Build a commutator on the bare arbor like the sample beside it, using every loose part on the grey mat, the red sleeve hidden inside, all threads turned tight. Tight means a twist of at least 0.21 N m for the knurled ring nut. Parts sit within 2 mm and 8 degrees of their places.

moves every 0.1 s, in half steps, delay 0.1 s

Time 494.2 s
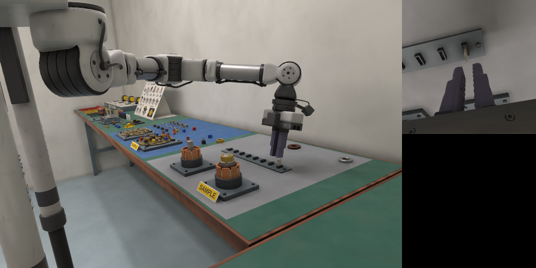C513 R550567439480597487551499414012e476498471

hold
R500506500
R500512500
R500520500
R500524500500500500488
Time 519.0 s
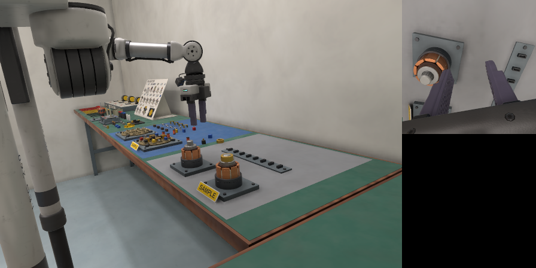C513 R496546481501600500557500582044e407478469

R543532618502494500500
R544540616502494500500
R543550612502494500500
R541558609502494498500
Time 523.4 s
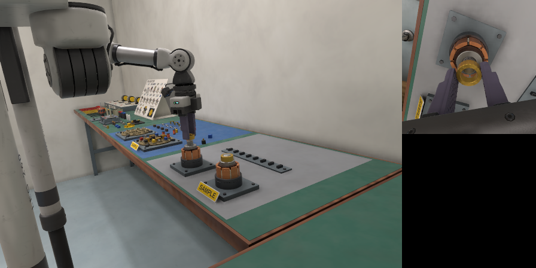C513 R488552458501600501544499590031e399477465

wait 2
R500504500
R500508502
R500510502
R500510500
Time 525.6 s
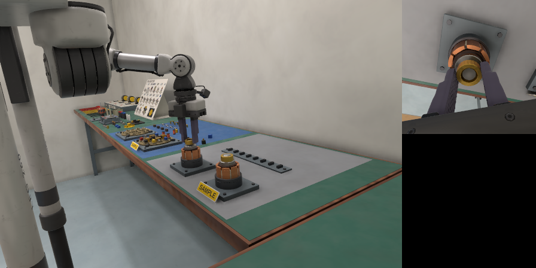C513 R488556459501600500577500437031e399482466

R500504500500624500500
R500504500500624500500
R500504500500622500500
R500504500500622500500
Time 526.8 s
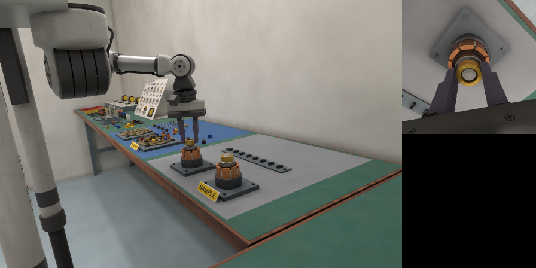C513 R488556458501600500403501523031e399485466

R500502500500622500500
R500502500500622500500
R500502500500622500500
R500502500500614500500e498514502
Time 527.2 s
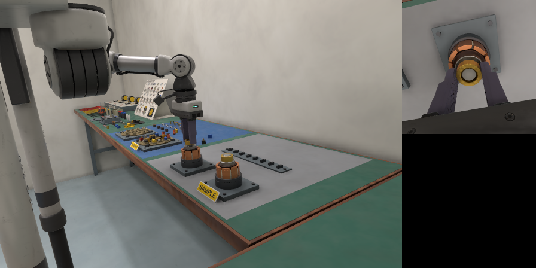C513 R488556458501600500457500590031e399486466

R500502500500572500500
R500502500500528500500
hold
hold
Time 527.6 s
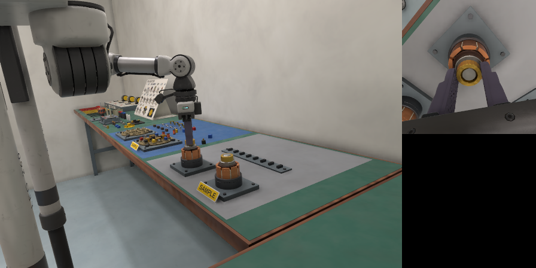C513 R488556458501600500499500600031e398487466

R500502500500498500510
R500502500500498500509
hold
hold
R502500500500492500500
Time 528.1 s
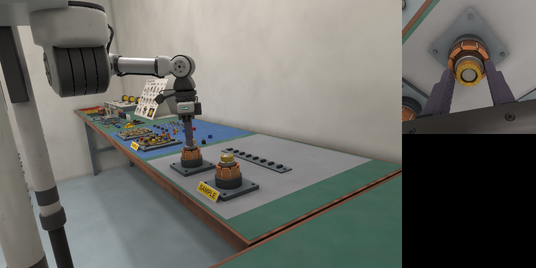C513 R488556459500600500499500600040e398487466

R500500500500450500500
R500500500500404500500
R500500500500382500500
R500500500500378500500
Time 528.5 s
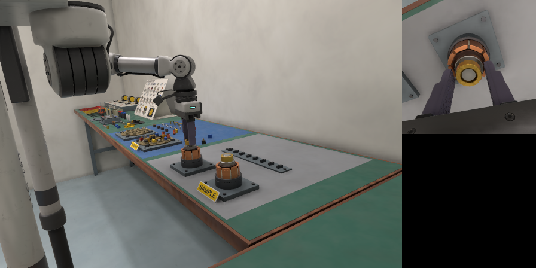C513 R488556459501600500454500589040e398487466

R500500500500378500500
R500500500500378500500
R500500500500378500500e496502499
R500500500500378500500
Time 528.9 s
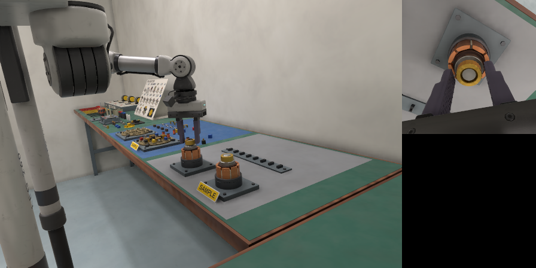C513 R488556459501600500402500520040e399485466

R500500500500378500500
R500500500500378500500
R500500500500378500500
R500500500500378500500e498500500
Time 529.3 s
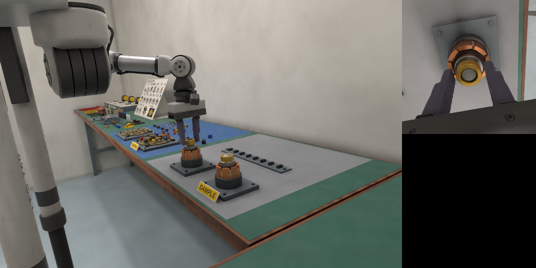C513 R488556458501600500423500436040e399485466

R500500500500378500500
R500500500500378500500
R500500500500378500500
R500500500500376500500e498500500
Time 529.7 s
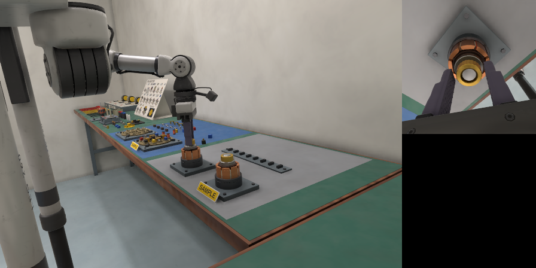C513 R488556459501600500503500400040e399484466

R500500500500376500500
R500500500500378500500
R500500500502378500500
R500500500500378500500
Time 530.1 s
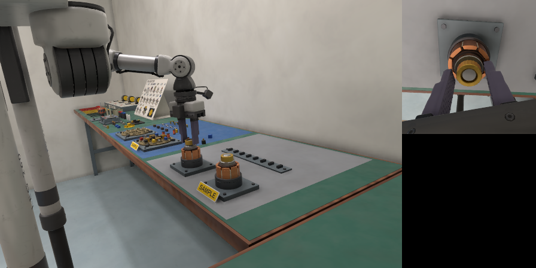C513 R488556459501600500580499440040e399483466

R500500500500378500500
R500500500500378500500e500500500
R500500500500378500500
R500500500500378500500
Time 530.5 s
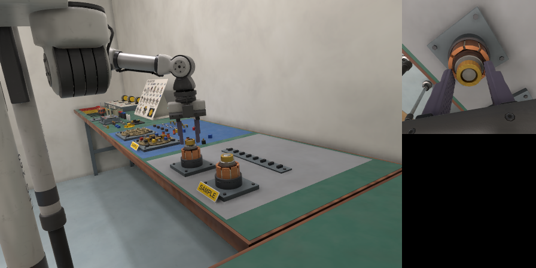C513 R488556458501600500597499525040e399482466

R500500500500378500500
R500500500500386500500
R500500500500426500500
hold
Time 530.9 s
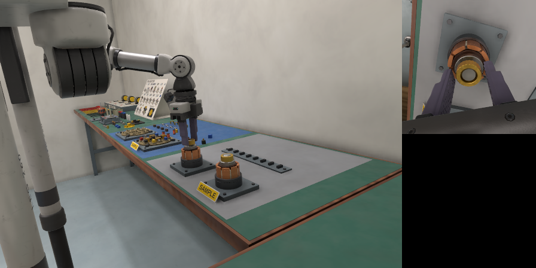C513 R488556459501600501543499590040e399480466

hold
hold
R500500500500500500460
hold
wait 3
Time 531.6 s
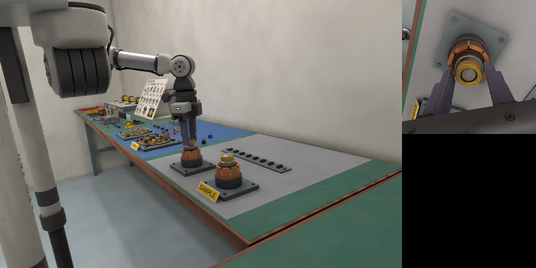C513 R488556459501600501541499591040e399480466

hold
R500500500500526500500
R500500500500574500500
R500500500500610500500e496514501
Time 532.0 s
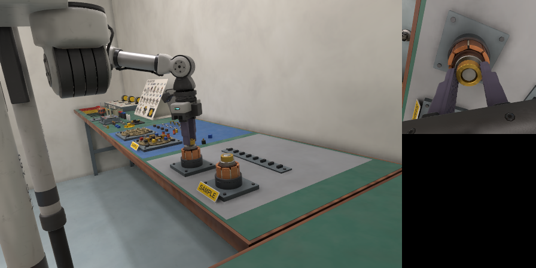C513 R488556458501600501548499588030e399480466

R500500500500622500500
R500500500500622500500
R500500500500622500500
R500500500500622500500
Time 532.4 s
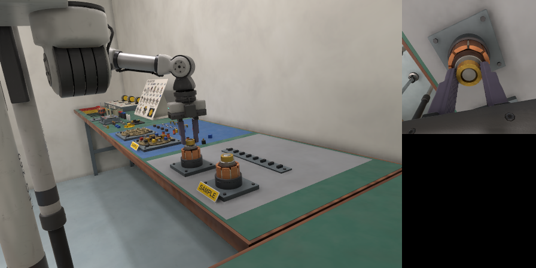C513 R488556458501600500597499523030e399482466

R500500500500622500500
R500500500500622500500e502510500
R500500500500624500500
R500500500500624500500
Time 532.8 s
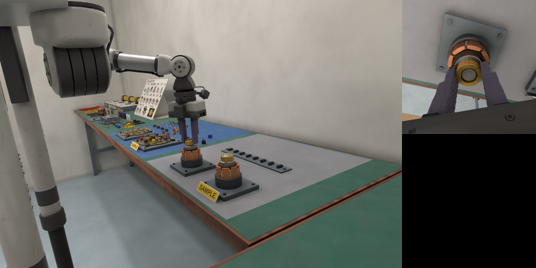C513 R488556458501600500579499438030e399483466

R500500500500622500500
R500500500500622500500
R500500500500622500500
R500500500500622500500
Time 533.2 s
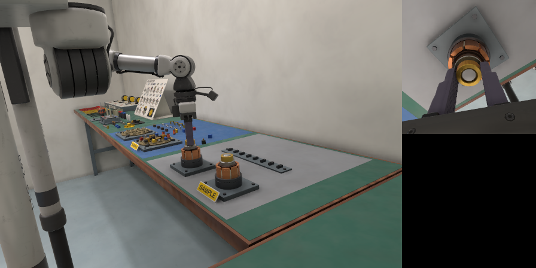C513 R488556458501600500500500400030e399484466

R500500500500622500500e498512502
R500500500500624500500
R500500500500624500500
R500500500500622500500
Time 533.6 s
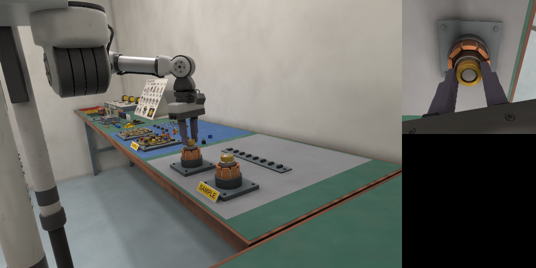C513 R488556458501600500422501438030e399485466

R500500500500622500500
R500500500500622500500
R500500500500622500500
R500500500500622500500e500508500
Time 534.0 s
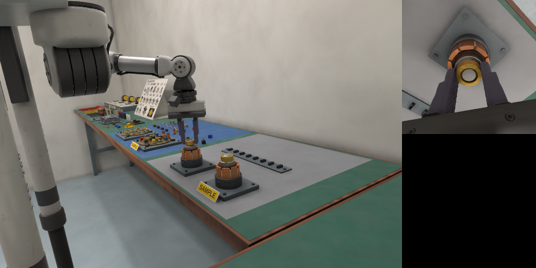C513 R488557458500600500402500522030e399485466

R500500500500624500500
R500500500500624500500
R500500500500622500500
R500500500500594500500
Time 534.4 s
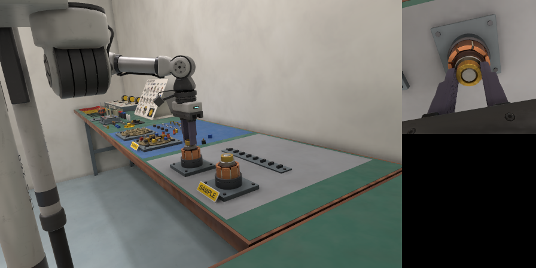C513 R488557458501600500457500590030e399486466

R500500500500548500500
hold
hold
hold
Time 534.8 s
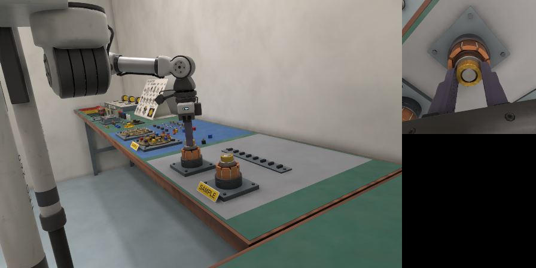C513 R488557458501600501499499600030e399486466

R500500500500500500510
hold
hold
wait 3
R500500500500474500500
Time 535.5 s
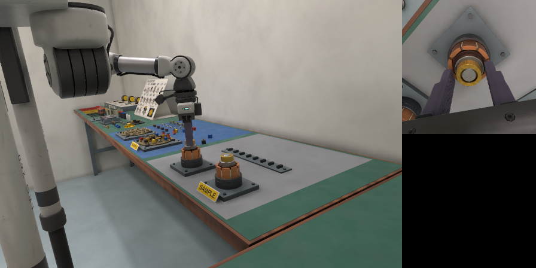C513 R488557458501600501499499600040e399486466

R500500500500426500500
R500500500500390500500e502502500
R500500500500378500500
R500500500500378500500
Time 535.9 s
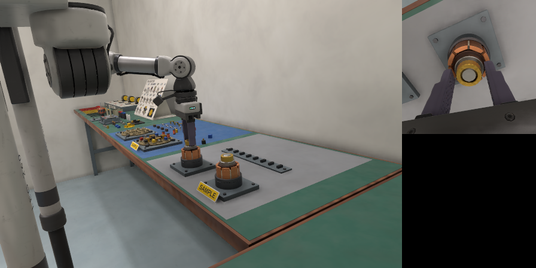C513 R488557458500600501454500589040e399486466

R500500500500378500500
R500500500500378500500e500500500
R500500500500378500500
R500500500500378498500
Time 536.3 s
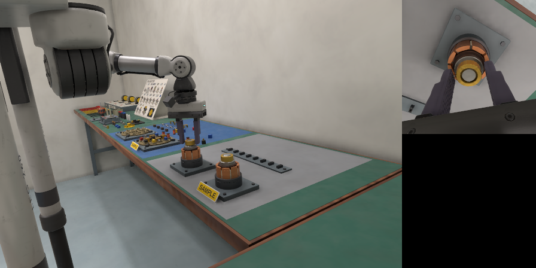C513 R488557458500600500402500520040e399486466

R500500500500378500500e500500500
R500500500500378500500
R502500500500378500500
R500500500500378500500
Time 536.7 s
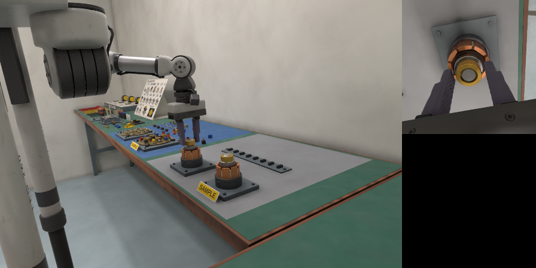C513 R488557459500600500423500436040e399485466

R500500500500376500500e500500500
R500500500500376500500
R500500500500378500500
R500500500500378500500
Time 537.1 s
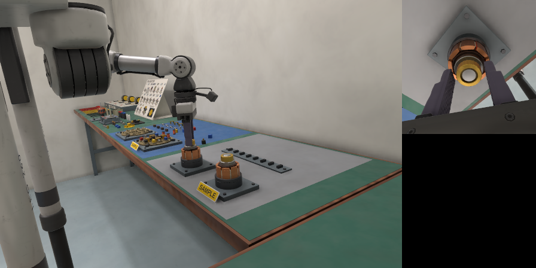C513 R488557459500600500514500401040e399484466

R500500500502378500500e502498500
R500500500502378500500
R500500500500378500500
R500498500500378500500
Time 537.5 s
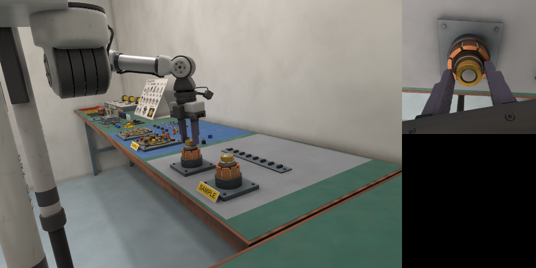C513 R488557458501600500580500440040e399484466

R500500500500378500500
R500500500500378500500e500498500
R500500500500378500500
R500500500500378500500
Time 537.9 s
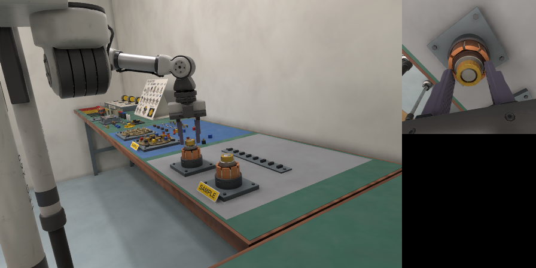C513 R488557459501600500597499525040e399482466

R500500500500378500500
R500500500500404500500
R500500500500452500500
R500500500500486500500
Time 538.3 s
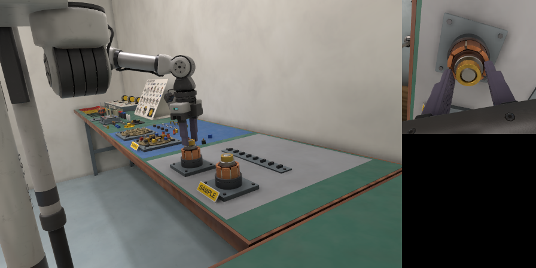C513 R488556459501600500547499588040e399480466

hold
hold
R500500500500502500460
hold
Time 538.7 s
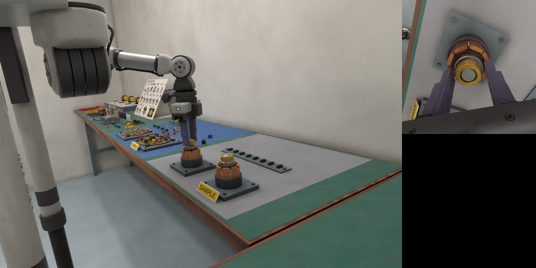C513 R488556459501600500541499591040e399480466

R500500500500500500500
hold
R500500500
hold
R500500500500526500500e496512501
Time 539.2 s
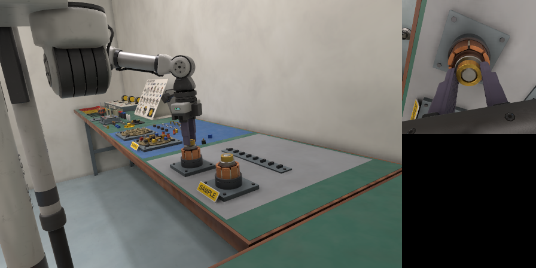C513 R488556458501600500541500591030e399480466

R500500500500574500500
R500500500500610500500
R500500500500622500500
R500500500500622500500
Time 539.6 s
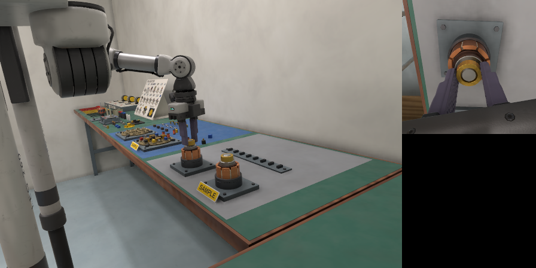C513 R488557458501600500578499563030e399482466

R500500500500622500500
R500500500500622500500
R500500500500622500500e500508500
R500500500500622500500
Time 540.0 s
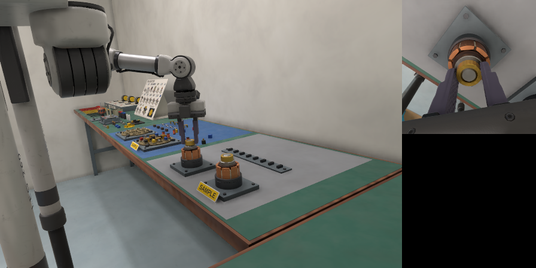C513 R488557459501600500598500479030e399482466

R500500500500624500500
R500500500500624500500
R500500500500622500500
R500500500500622500500
